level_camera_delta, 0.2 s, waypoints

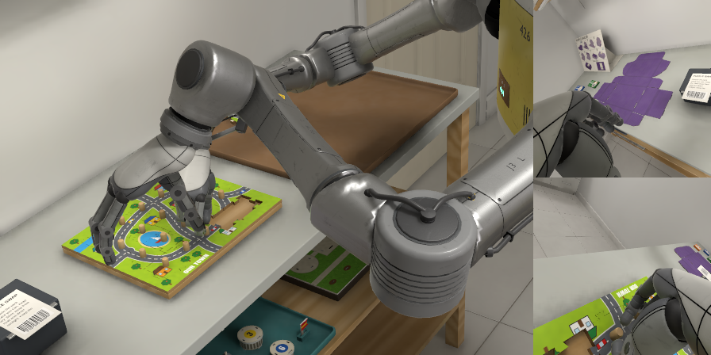R -209 929 1372, -1 100 -2, -18 -2 -98, 9, tips 17 34 122, 18 71 124, 7 47 74, -11 44 66. L -216 653 961, 1 100 0, 94 -1 35, 104, tips 9 10 133, 25 -112 135, 6 -113 135, -11 -113 131. Base. Camera 1764, -5 52 85, 100 10 0

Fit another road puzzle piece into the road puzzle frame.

R503484521500507500505t500495500i500503500m500499504r500499503 L500500500500500500500 B500500500
